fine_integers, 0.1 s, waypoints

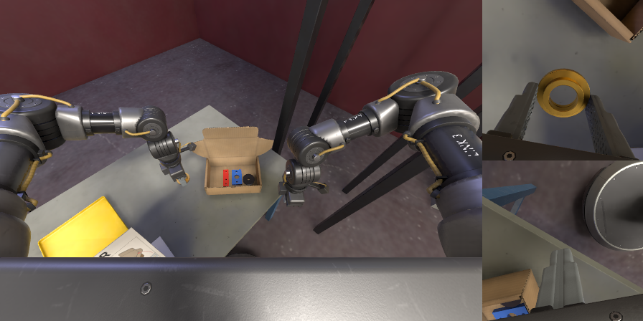R 371 -167 141, 1 -1 -100, -100 -1 -1, 0. L 470 242 125, 0 0 -100, -88 -47 0, 51. Base. Head 0 56. Camera 121 0 765, 56 0 -83, 0 -100 0
37132,-16733,14102,-22283,22129,-208,0,47030,24173,12528,-26935,16149,25,5140,0,0,0,1,9770

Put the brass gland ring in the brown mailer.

37172,-16690,14167,-22309,22064,-208,38,50031,13173,11528,-23275,21053,5,4203,-7,3,-4,-173,9734
